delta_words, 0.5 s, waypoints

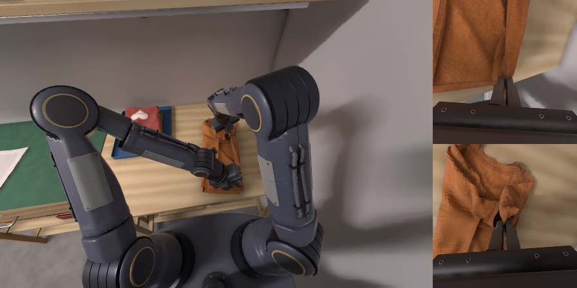R 53 574 489, 18 95 25, 87 -27 41, 5. L 85 606 241, 58 82 2, 81 -57 10, 4. Base. Head -7 54. Camera 1451, 0 81 58, 100 0 0

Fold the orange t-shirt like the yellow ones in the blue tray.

R left 6 down 2 near 3 tipaway 1 ccw 2 tipright 2 open 1 L left 5 down 1 near 2 open 3 B500500500
